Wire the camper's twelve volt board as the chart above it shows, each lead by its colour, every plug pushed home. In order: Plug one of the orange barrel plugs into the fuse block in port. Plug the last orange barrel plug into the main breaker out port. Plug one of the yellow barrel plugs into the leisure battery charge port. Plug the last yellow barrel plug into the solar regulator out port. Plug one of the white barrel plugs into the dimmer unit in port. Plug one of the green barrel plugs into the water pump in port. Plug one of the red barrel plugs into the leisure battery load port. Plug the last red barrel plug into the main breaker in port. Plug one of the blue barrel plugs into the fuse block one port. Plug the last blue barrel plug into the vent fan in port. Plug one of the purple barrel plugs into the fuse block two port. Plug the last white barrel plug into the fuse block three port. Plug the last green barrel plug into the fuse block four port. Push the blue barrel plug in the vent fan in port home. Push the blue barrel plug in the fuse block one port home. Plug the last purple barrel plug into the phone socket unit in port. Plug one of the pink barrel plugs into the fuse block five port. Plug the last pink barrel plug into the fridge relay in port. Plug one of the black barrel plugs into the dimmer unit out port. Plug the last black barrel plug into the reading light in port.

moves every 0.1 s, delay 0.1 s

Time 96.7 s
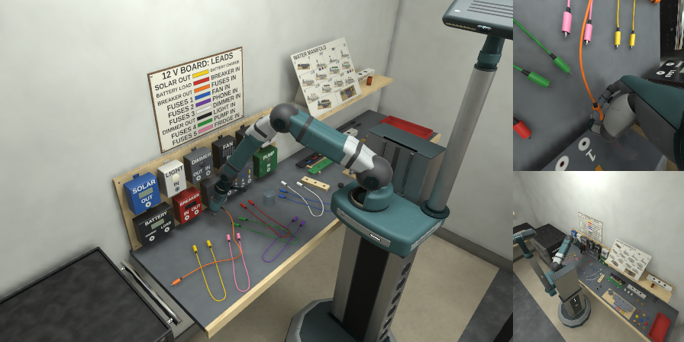C535 R457765563498575566444554437002t520534607i518558607m506545562e522639526

Rt499506497i502493496
hold
Ri501493496
hold
R500500500500500500500
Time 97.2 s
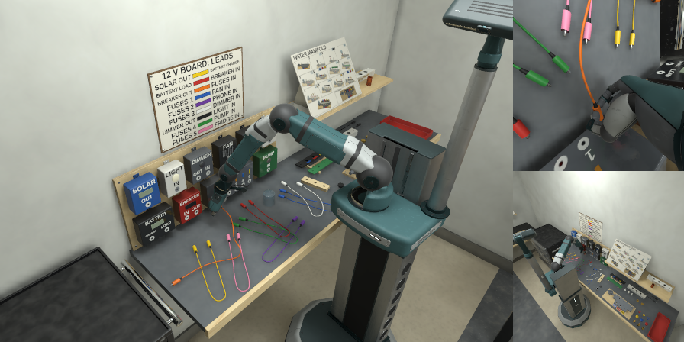C535 R457765563498575566444554437003t519534607i519558607m506545562e522639526

hold
hold
R499499502502497500500
R497498504503495501500
R496498505502496501500
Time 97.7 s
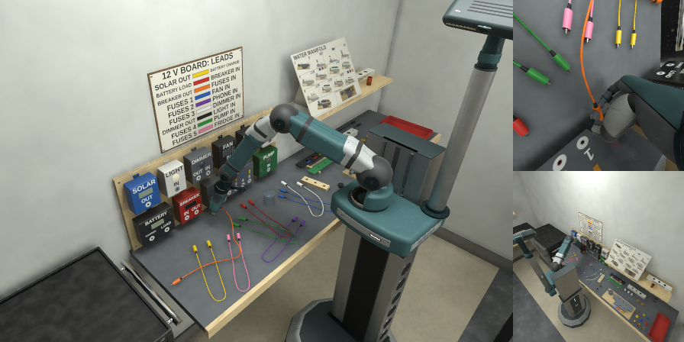C535 R456764564495573568446555436003t519534607i519558607m506545562e522639526

R495499505
R495500505
R496500505500500500500t499507497
R496499504t499509496i502491495
R497499503t499511495i502490494
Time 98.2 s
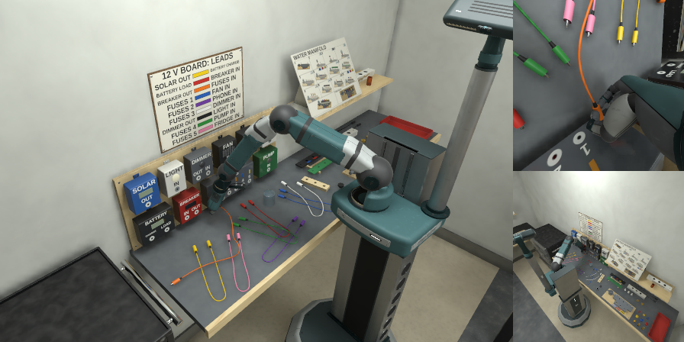C535 R455764565494573568447556436003t520534607i519558607m506545562e521641527

Rt499512494i502488493
Rt499513493i502487492
Rt500515492i503486491
hold
hold
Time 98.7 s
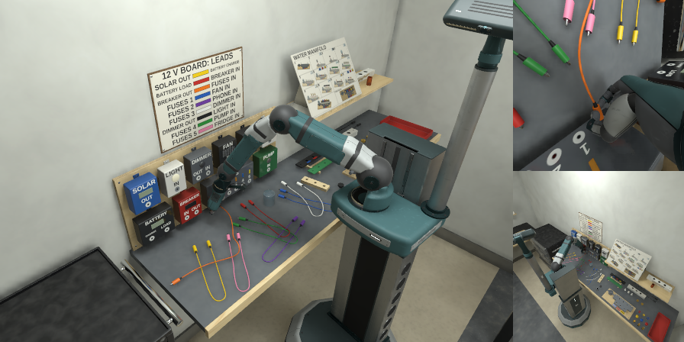C535 R455764565494573568447556436003t520534607i518558607m506545562e521641527

R496499504
R495499505500501500500
R493498507
R493498508
hold
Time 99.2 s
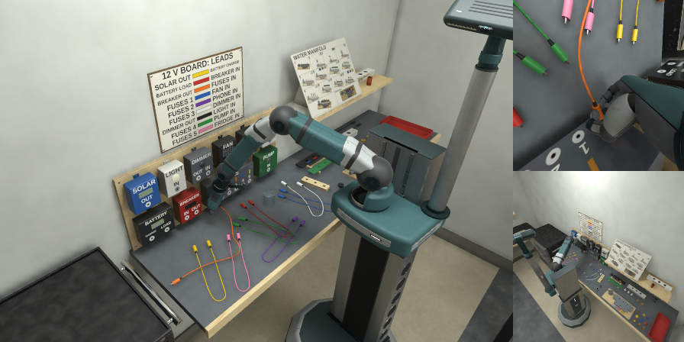C535 R453764567495573568447556436002t521535606i518559607m506545562e521642527

R495499505
Rt497514493i503485491
hold
hold
R497499504
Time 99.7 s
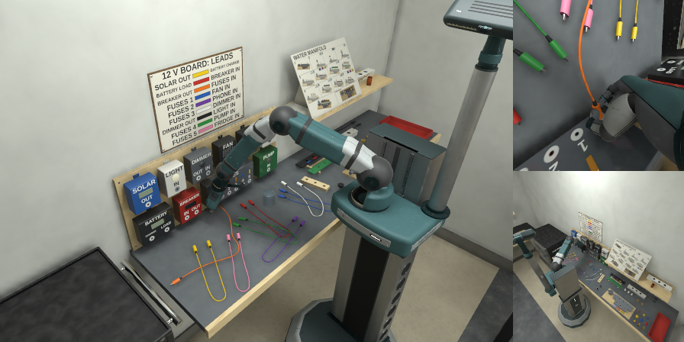C535 R453764567495573568447556436002t521535606i519559607m506545562e521642527

R496500505
hold
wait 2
R497500504t498507497i501492496
R498500503t500501500i500499500
Rt500498500i500502500
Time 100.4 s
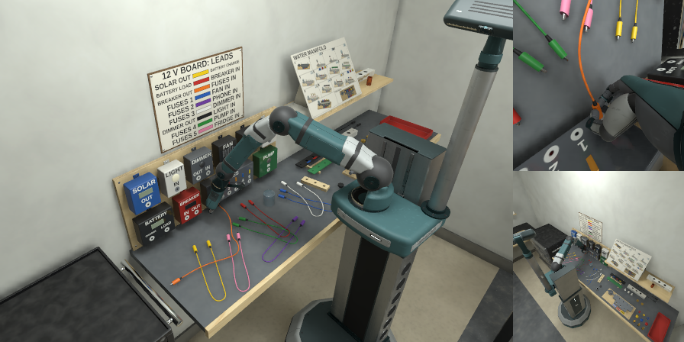C535 R453764567495573568447556436003t522535606i520559607m506545562e521642528

R499499502t500495501i500504500
R500497498500500500500
R501492493500499500500t500497500
R503485486500498500500t499499499i499501500m500499502
R507480480500497500500t498499499i499501500m500499505
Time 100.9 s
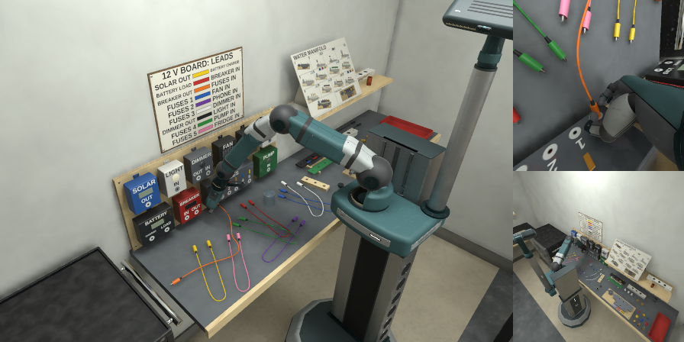C535 R453761565493573568448556436009t521530607i519563607m506545563e522638526

R514481477500497500500t497499500i499501501m500500506
R518483477500497500500m500500506
R514488482i499501500m500500506
R509492489t499500500m500499505
R504497496
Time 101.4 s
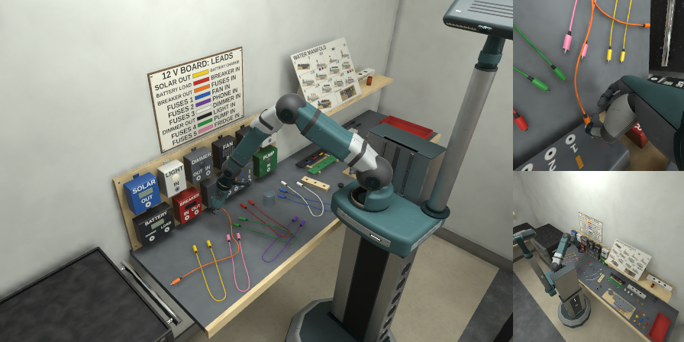C535 R460753554490573568450556433009t518530606i518565607m506544573e526627521

hold
R500500500m500500501
hold
B501500500
B508500502
B521500507
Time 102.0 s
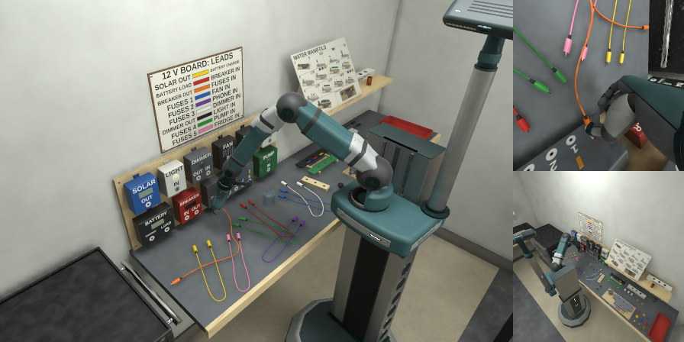C535 R460752554490573568450555433009t518530606i518565607m506544574e526627519

B536500512
B549501516
B556501518
B559501518
B557501517
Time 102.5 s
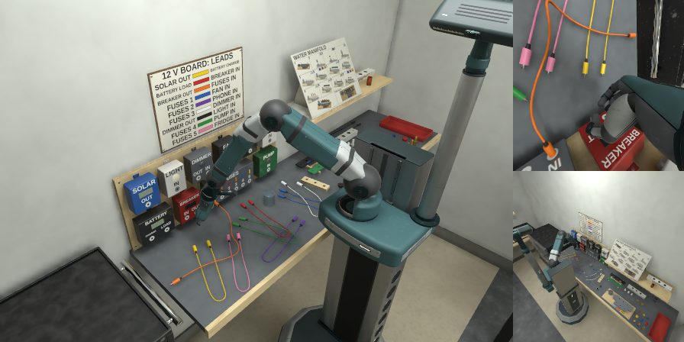C535 R440753532487573567454556431009t518530606i518565607m506544574e506627499

B551501517
B541501513
B527500508
B512500502
hold
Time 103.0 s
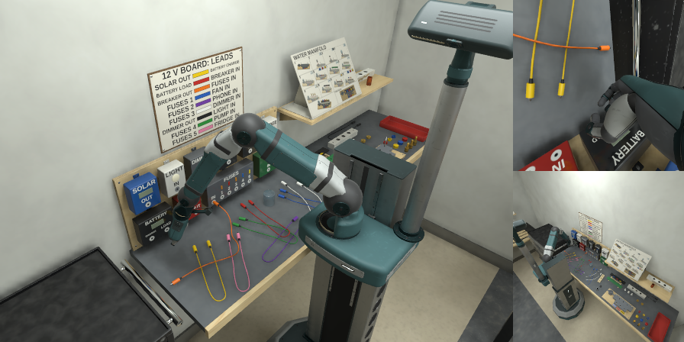C535 R423753510484573567457556429009t518530606i518565607m506544574e492627483

hold
hold
hold
hold
hold
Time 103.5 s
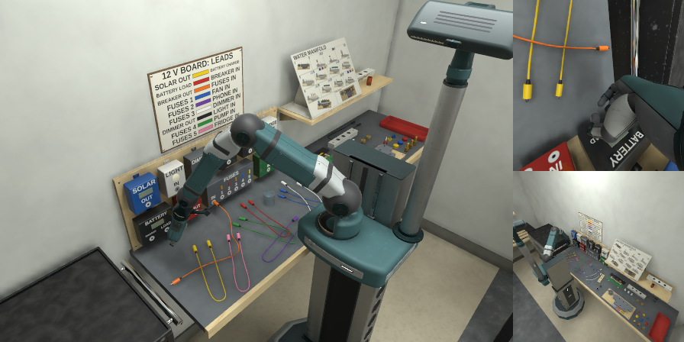C535 R423753510484573567457556429009t518530606i518565607m506544574e492627483

hold
hold
R500501497498505501500
R501503495496511503500
R501506490492519506500
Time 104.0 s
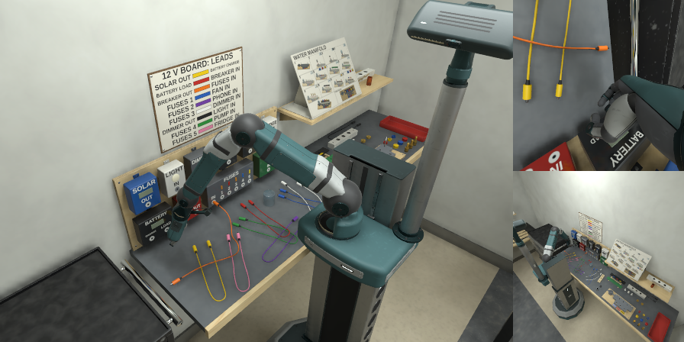C535 R423753509487575565451552431009t518530606i518565607m506544574e492627482

R502508485488527508500
R503510481484534510500
R503512479481538512500
R503512479479539513500
R503512478478538513500
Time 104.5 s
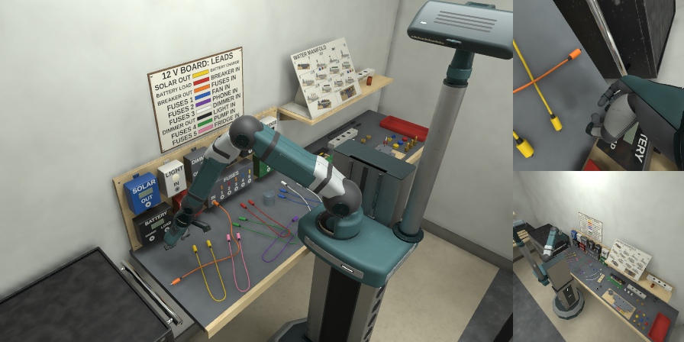C535 R425759499505591542409522464009t518530606i518565607m506544574e491628481

R503512477477537513500
R504513477475537512500
R504513478474536512500
R504513478473535513500
R504513477472534513500
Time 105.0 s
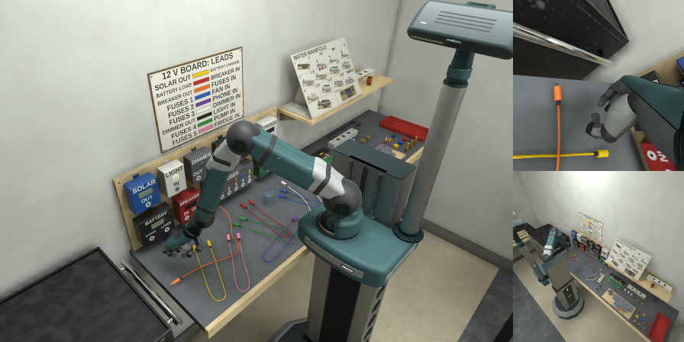C535 R427766486496600495404497526009t518530606i518565607m506544574e488632478

R504514477471533513500
R503513479472529512500
R503511482475524510500
R503508487481517507500
R502505492488511505500
